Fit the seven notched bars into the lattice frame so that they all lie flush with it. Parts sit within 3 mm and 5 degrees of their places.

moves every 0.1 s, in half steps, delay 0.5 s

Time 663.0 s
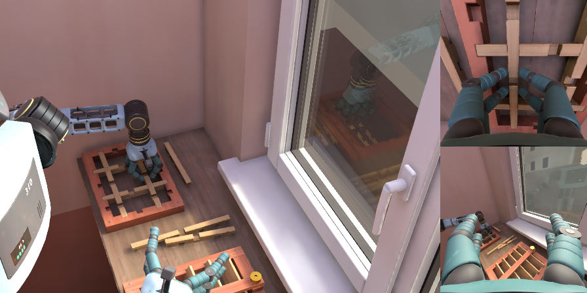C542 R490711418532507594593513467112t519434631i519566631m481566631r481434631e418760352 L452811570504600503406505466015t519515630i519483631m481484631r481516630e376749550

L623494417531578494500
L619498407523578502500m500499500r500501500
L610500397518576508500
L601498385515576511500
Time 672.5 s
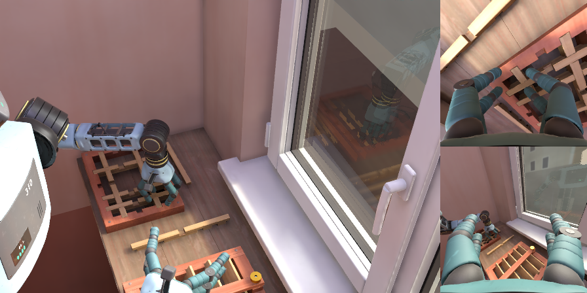C542 R489711418532507594593513467112t519434631i519566631m481566631r481434631e418760352 L466805539501600501401501517037t518527631i519473630m481473631r481527631e390759548

L527500454498378499500e545504499
L526502456500378498500e542504495
L523506461500380498500e533512483
L519510470500388498500e522526465
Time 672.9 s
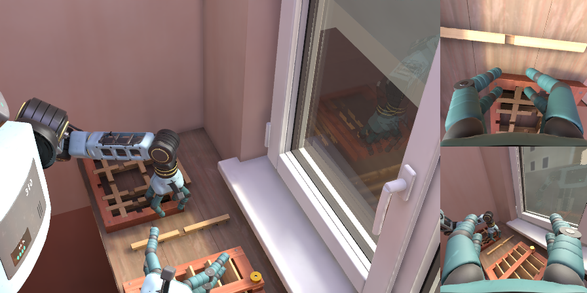C542 R489711418532507594593513467112t519434631i519566631m481566631r481434631e418760352 L472805530500600502416501446037t518527631i519473630m481473631r481527631e399762547

L511518481498410499500e508530459
L505524488500438498500
L500522494500466500500
hold
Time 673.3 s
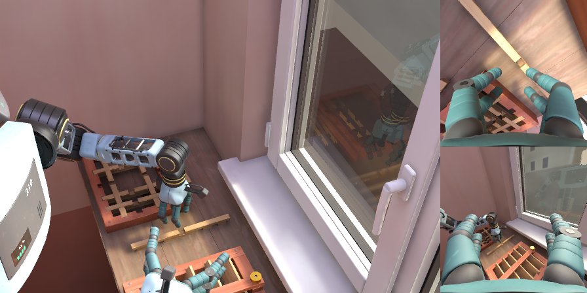C542 R489711418532507594593513467112t519434631i519566631m481566631r481434631e418760352 L478805522499600501475501403037t518527631i519473631m481473631r481527631e407762548

L498504500
L498502500
L498500500500500498500
hold
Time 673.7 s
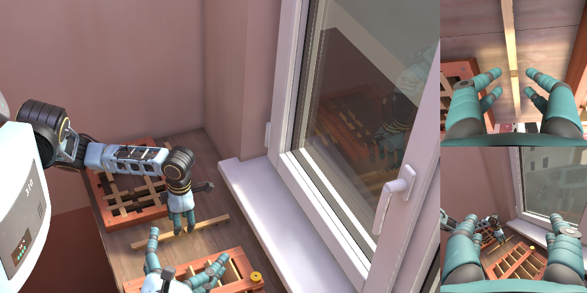C542 R489711418532507594593513467112t519434631i519566631m481566631r481434631e418760352 L480808518500600500531500405037t518527631i519473630m481473631r481527631e409767542

hold
hold
L498508500t500495500i500504500m500504500r500495500
L498518500
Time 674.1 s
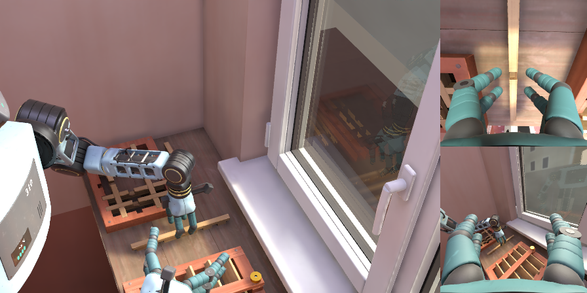C542 R489711418532507594593513467112t519434631i519566631m481566631r481434631e418760352 L481810518499600500537501407037t518527631i519473631m481473631r481527631e409768540

L498524500t500495500m500504500r500495500
L498524500t500495500i500504500m500504500r500495500
L498520500500500500500t500495500m500504500r500495500
L498514500t500495500i500504500m500504500r500495500
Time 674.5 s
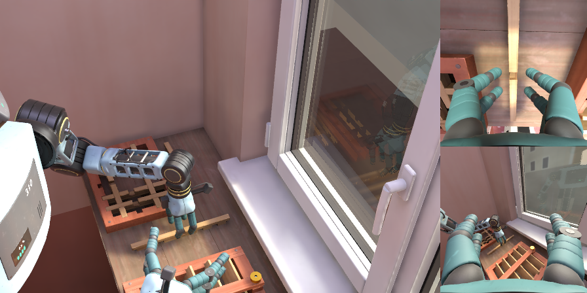C542 R489711418532507594593513467112t519434631i519566631m481566631r481434631e418760352 L481810518500600500537500407037t518527631i519473631m481473631r481527631e408768540

Lt500495500i500504500m500504500r500495500
L500502500t500495500m500504500r500495500
Lt500495500i500503500m500504500r500495500
L498494500t500496500i500503501m500504501r500495500
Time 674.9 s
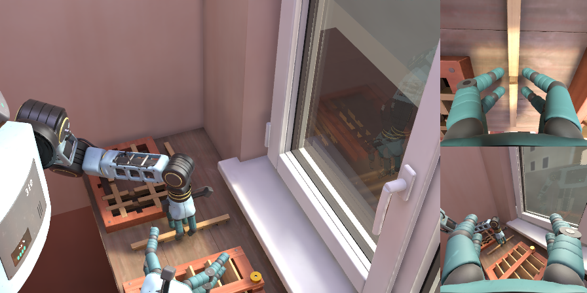C542 R489711418532507594593513467112t519434631i519566631m481566631r481434631e418760352 L481814518500600500537500407025t518520631i519478630m481478631r481520631e408768540

L498474500t501500500i500501501m500501501
L494452501500506500500t500488495i500518493m500518493r500483492
L485428514500526500500t500477487i500534480m500534479r500468479e505470544
L470418535500548500500t500473483i500539473m500540472r500462472e495434586
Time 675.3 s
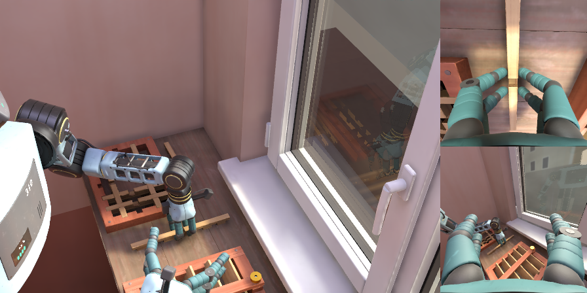C542 R489711418532507594593513467112t519434631i519566631m481566631r481434631e418760352 L481815518500600500537500407015t518514631i519482630m481482631r481515631e408768540

L446434562500570500500t500475485i500537475m500537474r500465474e463406607
L424458582500582502500t500476486r500465475
L410478593500588502500t500476485i500538474m500538474r500464474
L406488599502586501500m500538473e383436520
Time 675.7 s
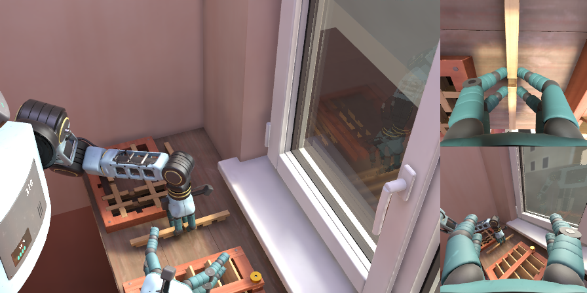C542 R489711418532507594593513467112t519434631i519566631m481566631r481434631e418760352 L480810518500600500535500406011t519511631i519484631m481485631r481511631e408768540

L405494603502584501500e380444498
L403498606502584501500e382456477
L404500607504586501500t500475485i500539472m500539472r500463472e391474456
L405502605504586501500e404494440
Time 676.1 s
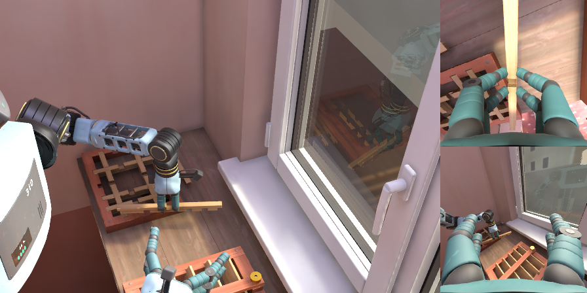C542 R489711418532507594593513467112t519434631i519566631m481566631r481434631e418760352 L471800529500600500495500400009t519510630i519485631m481485631r481511630e402755555

L412508593504586501500e426508437
L425516577502580501500e447516439
L449528552502562501500e471524450
L470536528502542501500e490528461
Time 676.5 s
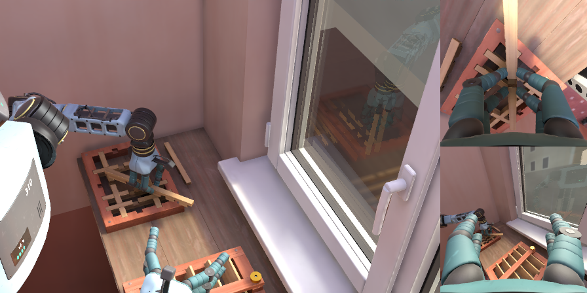C542 R489711418532507594593513467112t519434631i519566631m481566631r481434631e418760352 L455799547501600500446500416009t519510630i519485631m481485631r481511630e381745556

L487534512m500540471e501530471
L495524503e504528476
L498514500e506522482
L498508499500500500500e504518484
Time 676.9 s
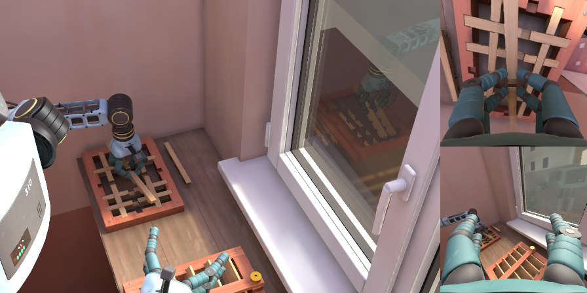C542 R489711418532507594593513467112t519434631i519566631m481566631r481434631e419760352 L441801562501600500412501452009t519510630i519485630m481485631r481511630e366745546

L498504499e503512489
hold
hold
hold
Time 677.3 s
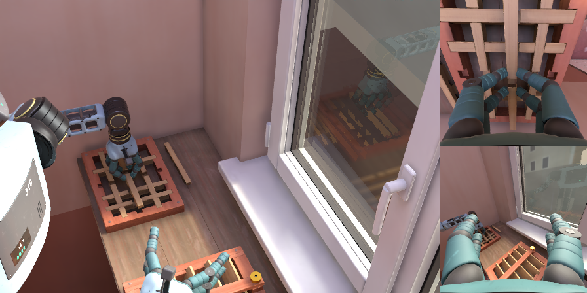C542 R489711418532507594593513467112t519434631i519566631m481566631r481434631e418760352 L439806565501600501407501464009t519510630i519485630m481485631r481511630e366750540

L498498499502502500500
L496500499501504498500
L496502499
L496508499
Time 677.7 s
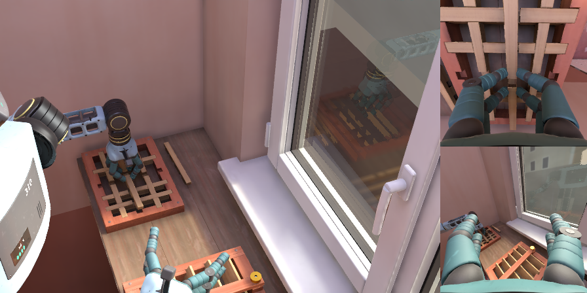C542 R489711418532507594593513467112t519434631i519566631m481566631r481434631e418760352 L438807565501600501407501464009t519510630i519485630m481485631r481511630e366752538

L498510499
L498512500i500540471m500540470
L498512500
L498512499
L498512499
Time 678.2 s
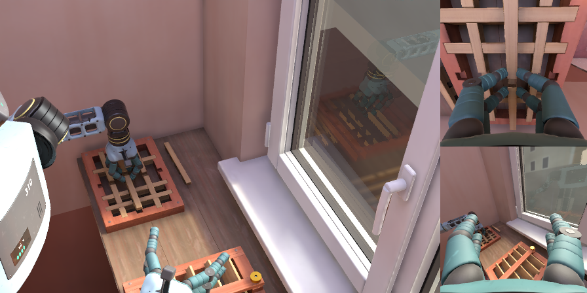C542 R489711418532507594593513467112t519434631i519566631m481566631r481434631e418760352 L438808565502600501406502466009t519510630i519485630m481485631r481511630e366752537

L500512498
L500512500
L498514500
L498512499
